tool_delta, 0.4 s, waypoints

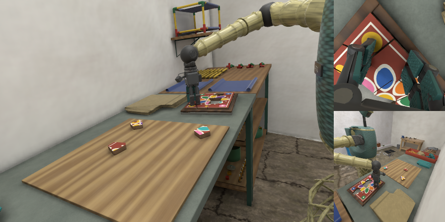R 98 297 1024, 0 100 0, -12 0 99, 55. Base. Camera 344, -4 31 95, 99 13 0

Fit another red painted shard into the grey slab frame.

R500501500500500501515 B500500500
